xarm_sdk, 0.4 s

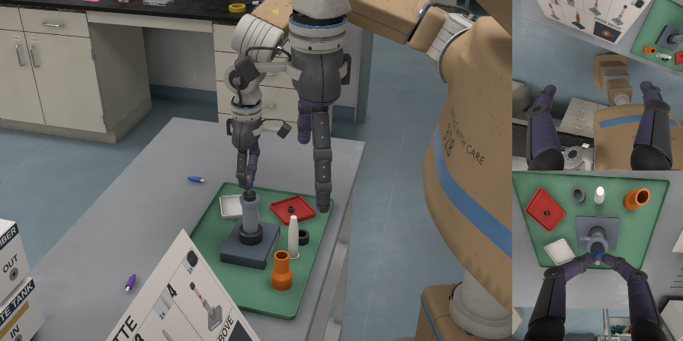R 428 -252 184, 0 0 -100, 36 93 0, 11, tips 0 -14 146, 0 14 147. L 369 177 481, 0 0 -100, 0 -100 0, 126, tips 0 75 146, 0 -74 147. Base. Camera 471 767 848, -5 -85 -53, -100 7 -2
right.set_servo_cartesian([427.7, -252.4, 184.5, 179.7, 0.0, 158.9])
right.set_gripper_position(75)
right.move_thumb(0.0, -14.0, 145.9)
right.move_index(0.0, 13.8, 146.5)
left.set_servo_cartesian([369.4, 176.6, 481.3, -180.0, 0.2, 0.0])
left.set_gripper_position(850)
left.move_thumb(0.0, 74.6, 146.0)
left.move_index(0.0, -74.1, 146.5)
base.move(0.0, 0.0, 0.0)

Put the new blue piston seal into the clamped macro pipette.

right.set_servo_cartesian([427.7, -252.4, 174.0, 179.7, 0.1, 158.9])
right.set_gripper_position(0)
right.move_thumb(0.0, -8.4, 143.8)
right.move_index(0.0, 5.1, 143.6)
left.set_servo_cartesian([369.4, 176.5, 481.3, -180.0, 0.1, 0.0])
